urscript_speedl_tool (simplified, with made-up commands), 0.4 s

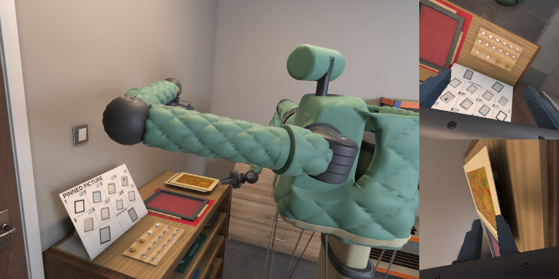R 130 710 1656, -88 34 32, 32 94 -12, 21. L -156 283 1115, 0 100 0, -15 0 -99, 110. Base. Camera 794, 2 25 97, 100 -6 0

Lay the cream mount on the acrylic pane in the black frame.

right: speedl(in_tool([0.002, 0.014, 0.026, 0.00, 0.00, 0.00]), a=5)
right: rq_move(206)
left: speedl(in_tool([0.000, 0.000, 0.000, 0.00, 0.00, 0.00]), a=5)
left: rq_move(0)
set_base([0.000, 0.000, 0.000])
